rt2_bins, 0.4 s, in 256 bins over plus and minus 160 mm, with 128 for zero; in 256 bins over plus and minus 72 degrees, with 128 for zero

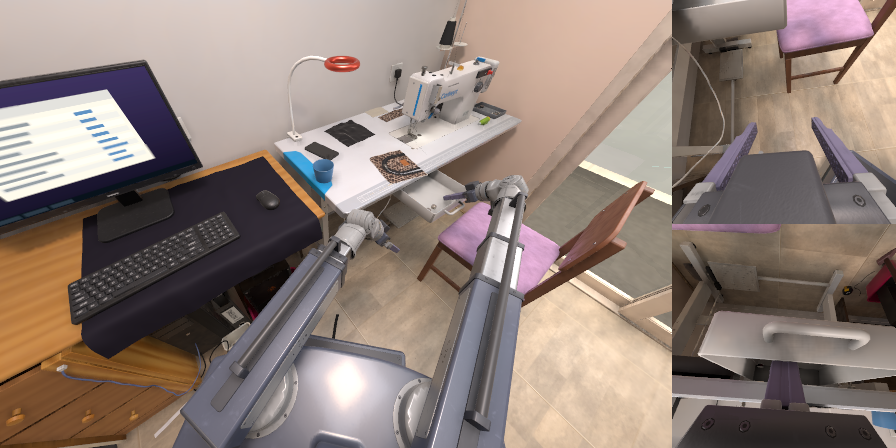R 776 -322 688, 50 49 -71, -71 71 0, 0. L 532 -90 665, 39 -43 -81, -74 -67 0, 80. Camera 37 12 1316, 64 11 -76, 17 -99 0

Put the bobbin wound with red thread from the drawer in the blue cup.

0 126 126 128 128 128 128 255 128 128 128 128 128 128 0
